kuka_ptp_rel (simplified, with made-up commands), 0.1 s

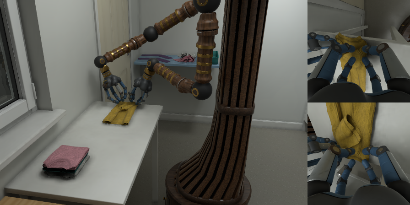R joints 16 58 -92 58 82 -90 90, 622 -43 844, -44 1 -90, 63 -71 -32, 38, tips 0 -29 179, 29 0 178, 0 29 179, -29 0 179. L joints -19 -5 -21 109 -18 -84 84, 517 -42 844, 44 0 -90, -64 -70 -31, 37, tips 0 28 179, 29 0 179, 0 -29 179, -29 0 179. Torso joints 509. Base. Camera 82 1592 1521, 17 -91 -38, -98 -18 -1

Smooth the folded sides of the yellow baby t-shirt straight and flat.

R: PTP_REL {A1 -0.31, A2 -0.30, A3 0.07, A4 -0.80, A5 -0.17, A6 0.31, A7 -0.49}
R: GRIP(38.1)
L: PTP_REL {A1 0.01, A2 -0.07, A3 0.00, A4 -0.60, A5 -0.06, A6 0.64, A7 0.19}
L: GRIP(37.2)
